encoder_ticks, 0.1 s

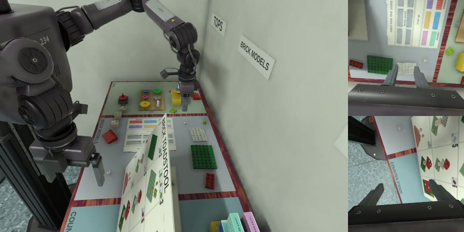R joints 136 58 -124 139 -77 20 69, 331 -214 227, 0 0 -100, 99 14 0, 110. L joints 118 39 -128 94 -69 20 -23, 523 240 177, 0 0 -100, -27 96 0, 38. Torso joints 721. Base. Camera 603 -465 642, -14 79 -59, 98 20 4
3600,2706,642,3633,1172,2280,2834,110,3391,2489,596,3115,1260,2278,1787,38,721,0,0,2048

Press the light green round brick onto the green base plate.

3600,2706,643,3633,1172,2280,2834,110,3337,2501,619,3043,1246,2260,1979,38,721,0,0,2048
